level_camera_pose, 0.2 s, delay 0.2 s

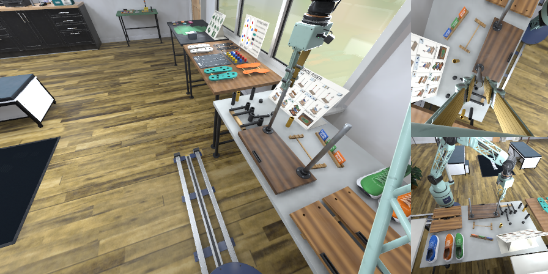R 402 373 690, 0 100 0, -84 0 -54, 30. Base. Head 37 48. Camera 731, 0 74 67, 100 0 0
R601593422500600500416500446030 B500500500 E500500

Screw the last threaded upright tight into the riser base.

R601593422500600500468500405030
